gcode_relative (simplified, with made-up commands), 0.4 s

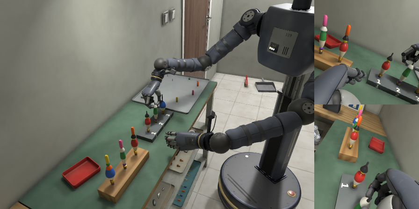R 674 -222 119, -3 23 -97, 96 27 4, 8, tips 18 30 107, 18 62 109, 6 44 68, -10 42 60, -21 40 55. L 665 14 111, -30 -79 -54, -92 38 -4, 96, tips 15 12 123, 21 -106 124, 4 -106 125, -12 -107 122, -28 -104 102. Base. Camera 1077 660 755, -36 -76 -54, -89 46 -5

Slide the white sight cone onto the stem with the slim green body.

T1 G91 G1 X-0.3 Y-0.2 Z-1.3 A0.0 B0.0 C0.0 S6.3
T1 M100 (thumb) -0.4 -1.5 1.1
T1 M100 (index) -0.6 3.0 1.6
